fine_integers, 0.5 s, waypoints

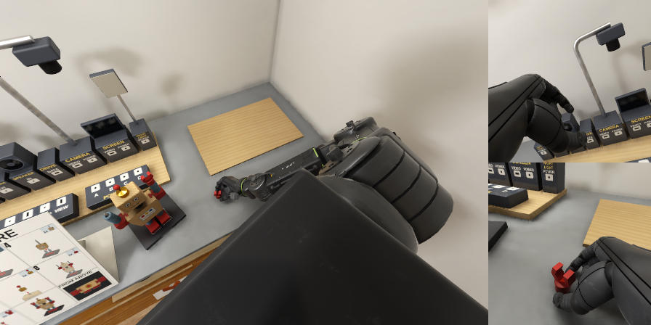R 384 -184 843, 17 58 -80, 96 -28 0, 17, tips 12 19 104, 12 60 105, 6 37 61, -8 35 53, -18 34 48. L 581 200 1214, 38 -34 -86, -92 0 -40, 18, tips 13 -17 104, 13 -60 105, 5 -37 62, -8 -33 55, -18 -33 50. Base. Head -43 57. Camera 104 -48 1530, 39 -37 -84, -68 -73 0
38350,-18384,84332,-21374,-15926,-7080,1665,1234,1902,10408,1247,5993,10532,557,3661,6116,-823,3471,5324,-1845,3386,4777,58101,20048,121370,-20332,21889,-8135,1832,1251,-1724,10414,1284,-5971,10477,521,-3660,6177,-843,-3330,5479,-1803,-3267,4976,0,0,0,-7533,9998

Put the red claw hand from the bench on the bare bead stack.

38455,-19530,89391,-21511,-16081,-7026,1672,1229,1896,10403,1236,5917,10538,557,3661,6216,-823,3370,5487,-1757,3284,4965,55379,15007,120716,-20433,22653,-8235,1958,1251,-1624,10414,1284,-6171,10477,521,-3660,6277,-850,-3332,5494,-1779,-3268,4978,-1,0,-1,-7531,9997
